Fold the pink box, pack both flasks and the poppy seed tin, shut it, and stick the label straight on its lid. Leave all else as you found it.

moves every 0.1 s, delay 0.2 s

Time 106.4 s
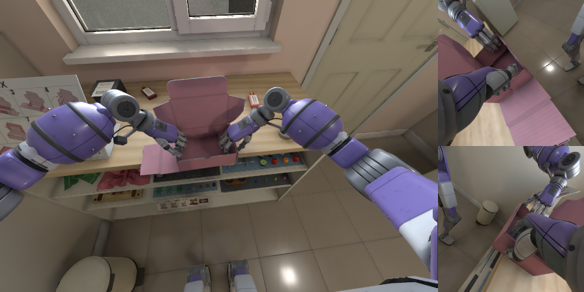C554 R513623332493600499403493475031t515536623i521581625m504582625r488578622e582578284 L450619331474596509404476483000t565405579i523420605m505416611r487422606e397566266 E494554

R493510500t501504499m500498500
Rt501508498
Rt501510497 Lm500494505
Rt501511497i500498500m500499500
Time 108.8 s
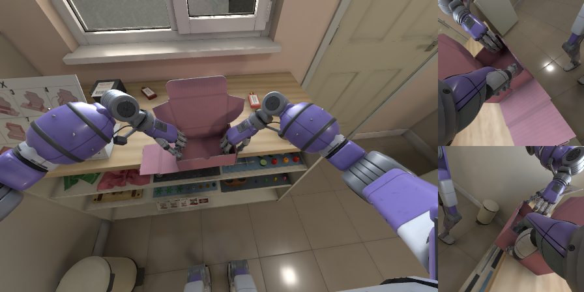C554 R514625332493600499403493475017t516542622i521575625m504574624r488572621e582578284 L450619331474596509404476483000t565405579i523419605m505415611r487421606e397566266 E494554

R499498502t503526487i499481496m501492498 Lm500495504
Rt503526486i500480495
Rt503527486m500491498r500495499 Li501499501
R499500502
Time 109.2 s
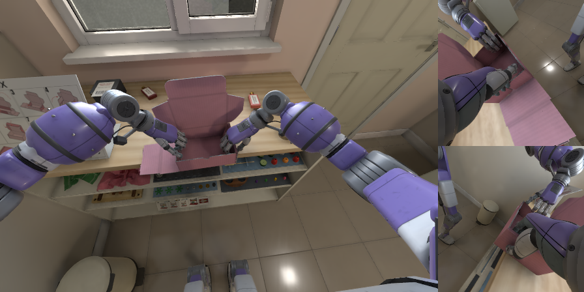C554 R514624332493600499404493475017t516543622i521575625m504574625r488572621e583578284 L450619331474596509404476483000t565405579i523419605m505415611r487422606e397566266 E494554

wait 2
R500500502499500501500
R500499502499500503500 Lm499495504
R500499502499500504500
R500499502499500504500
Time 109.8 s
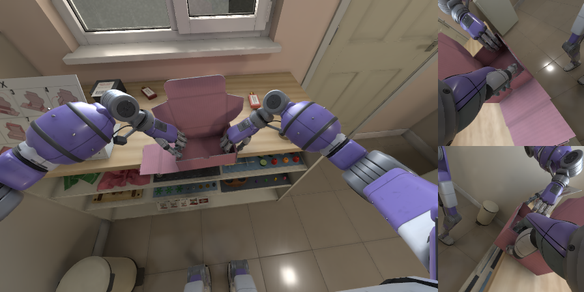C554 R514623332491600498404491474016t516543622i521575625m504574625r487572621e583578284 L450619331474596509404476483000t565405579i523420605m505416611r487422606e397566266 E494554

R500498502498500504500 Lr499495503
R500498502498500504500 Lm499495504
R500498502498500505500t503525486i499479494m500490496r501494499
R501498502499500505500
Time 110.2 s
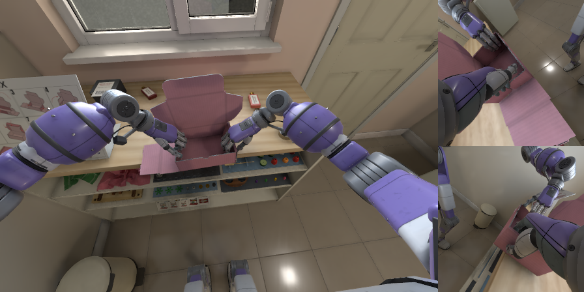C554 R514622332486599496404486475016t516544622i521575626m504574625r487572622e583578283 L450619331475596509404476483000t565405579i523420605m505416611r487423606e397566266 E494554

hold
Rt503523488i499478494m501489496r500493498
R500500502499500501500 Lr499493503
hold
Rt502522489i500479494
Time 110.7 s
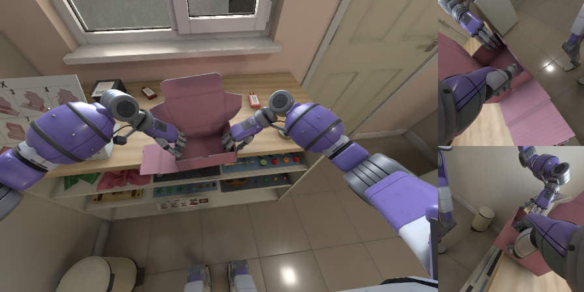C554 R514622332483598496405482474015t516545621i521576626m504575625r488573622e583579282 L450619331475596509404476483000t565405579i523420605m505416611r487423606e397566266 E494554

R499501502500500500500t501511495i500490498m500495498r500497499 Lr499492503
R497502501500501498500t500499500i499500500m500501500r500501500
R495502501500501497500i500501500
R494503501501500497500t500500499i500502500m500502500r500502500
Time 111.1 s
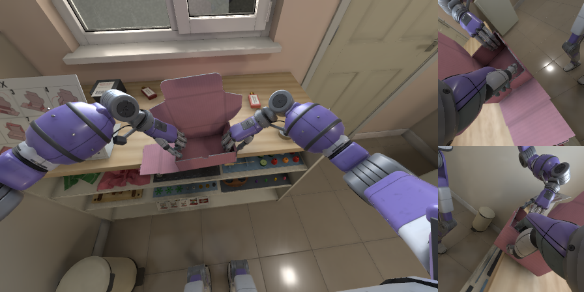C554 R514622332484599496405483474017t516544621i521576626m504575625r487573622e583579283 L450619331474596509404476483000t565405579i523420605m505416611r487423606e397566266 E494554

R494504501501500496500t500501499i500503500m500503500r500503500 Lm499494504r500492502
R494504500501500495500t500502499i500503500m500504500r500504500
R494503500t499489500i500507500m500508500r500506500
R494502501500500498500t499482500i500507500m500506500r500503500
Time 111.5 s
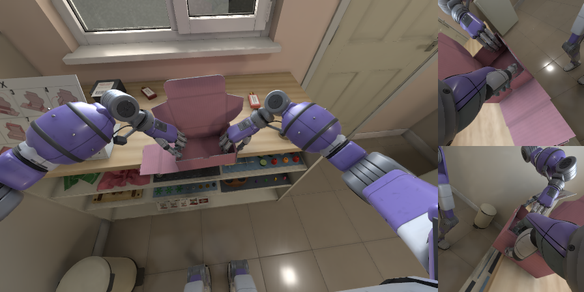C554 R512623331489599498404489475028t516536623i521579626m504578625r487575622e582579284 L450619331474596509404476483000t565405579i523420605m505415611r487422606e397566266 E494554

R495502501500500498500t499481499m500502500r500499500
R497503501500500498500t500488500i500501499m500498500 Lm499496504
R497503501500500498500t500497501i500498500m500497500 Lr499495503
R497503501t500502501i500496500 Lm499497505
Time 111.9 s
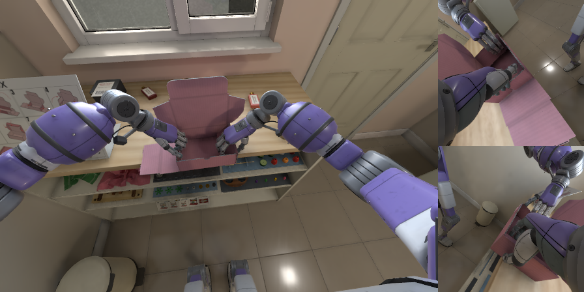C554 R511624331493600498404493475053t515517623i521586626m504583625r487578622e581579284 L450619331475596509404476483000t565405579i523420605m505414611r487420606e397566266 E494554

R498505501500500498500i500496500
R498509502501500497500i500495500 Li500498502r500495503
R499511502501500496500 Lm499497504
R499511502500500496500i501497500 Lr500495503
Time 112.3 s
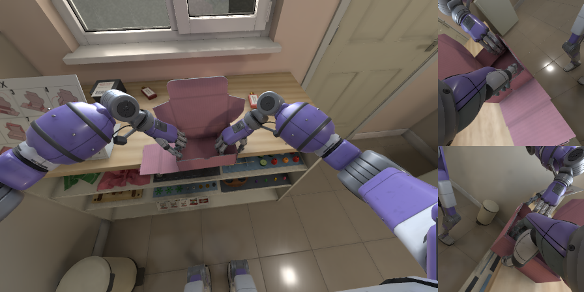C554 R510625331496600499403495474049t515517624i521582625m504581625r487577622e580579285 L450619331475596509404476483000t565405579i523420605m505416611r487421606e397566266 E494554

R499509502m500498500
R499505502500500499500m500497500 Li501498501m499496504
Rm500496500
hold
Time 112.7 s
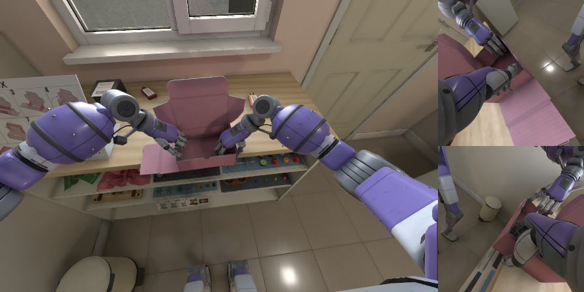C554 R510628331499600500403499474047t515518624i521579625m504580625r487577622e579579285 L450619331475596509404476483000t565405579i523420605m505416611r487422606e397566266 E494554

hold
hold
Rm500499500 Lm499495504
R501503502
Ri499500501m500498500
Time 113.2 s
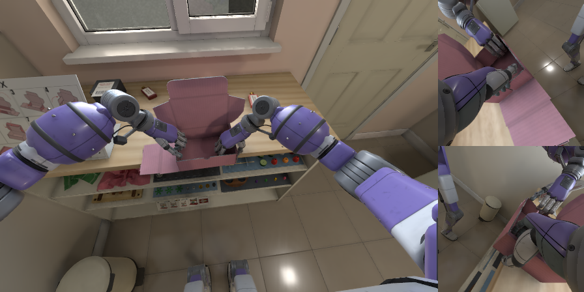C554 R510628331500600500403500474045t515518624i521579625m504577625r487577622e579579285 L450619331475596509404476483000t565405579i523420605m505416611r487422606e397566266 E494554

hold
hold
Rt500503500i500496500m500500501r500496500 Lm499495503
R499501502t500504500i500493499m500501500r500495500 Li501498500
Rt500504500i500498499r500495500
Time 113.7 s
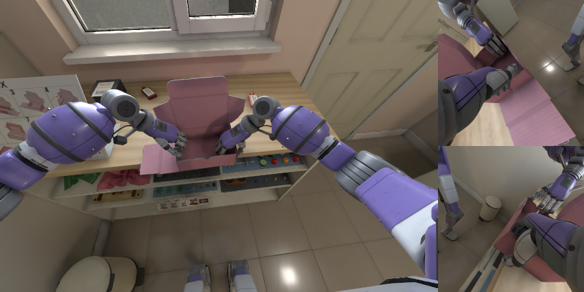C554 R510629331500600500403500474045t515518624i521579626m504576625r487577622e579580285 L450619331475596509404476483000t565405579i523420605m505416611r487422606e397566266 E494554

Rt500504500r500495500 Lm499495503
Rt500504500r500495500 Lr499495503
Rt500504500r500499500 Li501499501
Rt500504500
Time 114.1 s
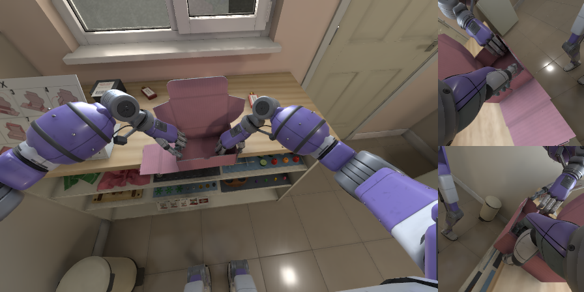C554 R510629331500600500403500474040t515523624i521577625m504577625r487571622e579580285 L450619331474596509404476483000t565405579i523419605m505416611r487421606e397566266 E494554

Rt501507499i500496500m500498500r500501499
Rt502521494i500488498m500493499 Li501499501
Rt503533487i500480496m500490497r500498499
Rt503534485i500481495m500491497r501495499
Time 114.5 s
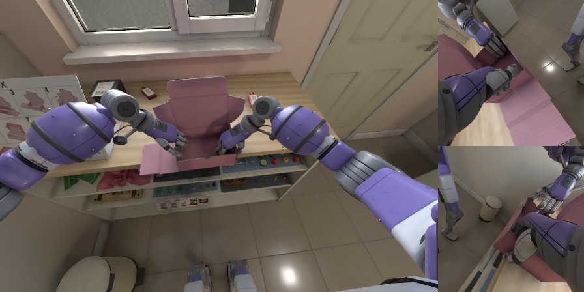C554 R510629331500600500403500474033t515527624i521574625m504575625r487571621e579579285 L450619331474596509404476483000t565405579i523419605m505416611r487421606e397566266 E494554

Rt503533485i499483495m500491498
Rt503532486i499482495r500496499
Rm500494499r500497500
R496499501 Li501499502
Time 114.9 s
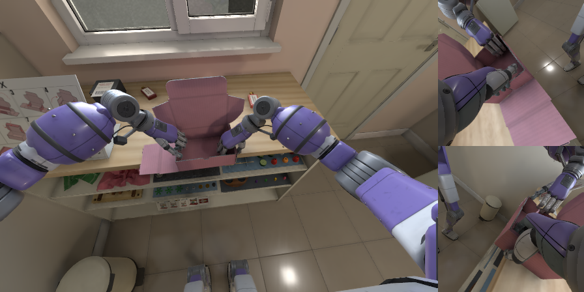C554 R511629331500600500403500475022t516531623i520569624m504568624r488567620e579579285 L450619331474596509404476483000t565405579i523419605m505415611r487421606e397566266 E494554

Rr500498500
Rr500498500 Lm499496504r500496503
R497500501 Lm499497504
R498500502500500501500
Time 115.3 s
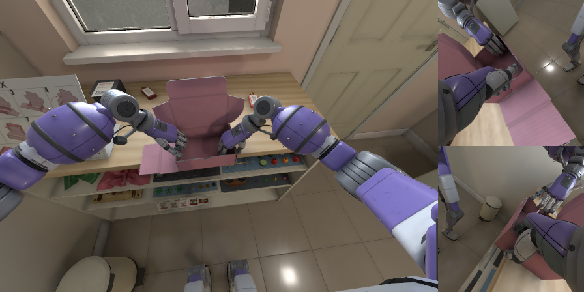C554 R511629331500600500403500475022t516531623i520568625m504567624r488565621e579579285 L450619331474596509404476483000t565405579i523420605m505415611r487421606e397566266 E494554

R498500502499500502500t503532485r500499500
R499500502499500502500
R500500502499500502500
R500500502499500502500t502531486r500499500 Li502497501
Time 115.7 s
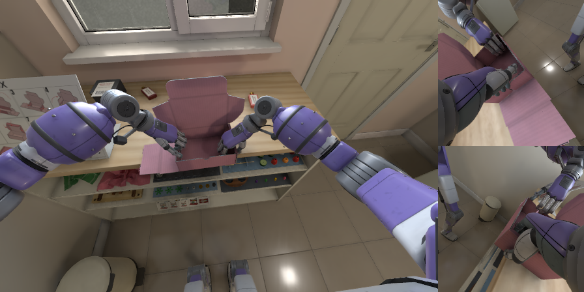C554 R511628331498600500403498475022t516532623i520569625m504568624r488566621e580579284 L450619331474596509404476483000t565405579i523420605m505417611r487422606e397566266 E494554

R500500503499500502500 Lm499495503
R501500503499500503500
R502500503499500503500t502529487m501493497r500498499 Lm498494503r499494503
R502500503499500503500
